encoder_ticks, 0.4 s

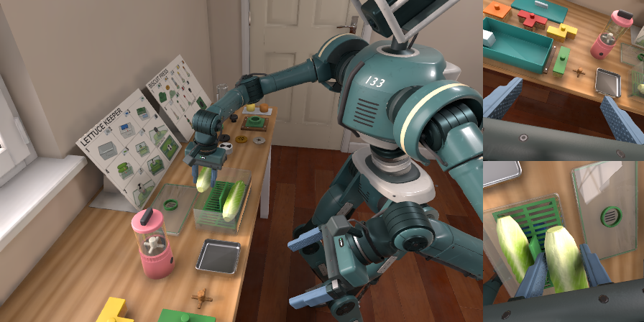R joints 72 16 -74 75 -117 96 -8, 546 -77 141, 10 -7 -99, 88 -45 12, 45. L joints -16 56 31 126 -108 67 -2, 436 377 252, 72 -27 -64, -33 -94 2, 110. Torso joints 419. Base. Camera 616 717 761, -19 -80 -57, -97 24 -2
2864,2235,1210,2906,718,3136,1955,45,1869,2687,2405,3481,815,2814,2023,110,419,0,0,2048

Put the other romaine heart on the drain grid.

2867,2218,1207,2881,715,3128,1949,41,1869,2686,2405,3481,816,2814,2022,110,419,0,0,2048
